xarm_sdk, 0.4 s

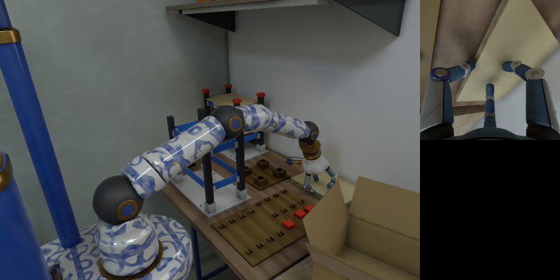R 777 2 28, 35 0 -94, 94 0 35, 54, tips 0 -38 147, 29 17 146, -29 17 146. Base. Camera -46 -609 649, 47 79 -40, 84 -53 -7
arm.set_servo_cartesian([777.4, 1.7, 27.6, 159.3, 0.0, 90.0])
arm.set_gripper_position(322)
arm.move_thumb(0.0, -38.2, 147.1)
arm.move_index(28.8, 16.6, 146.3)
arm.move_middle(-28.8, 16.6, 146.4)
base.move(0.0, 0.0, 0.0)

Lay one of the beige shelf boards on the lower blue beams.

arm.set_servo_cartesian([776.1, 1.9, 48.9, 143.7, -0.1, 90.0])
arm.set_gripper_position(236)
arm.move_thumb(0.0, -25.5, 144.7)
arm.move_index(28.3, 16.4, 146.3)
arm.move_middle(-28.4, 16.0, 146.3)
base.move(0.1, 0.1, 0.0)
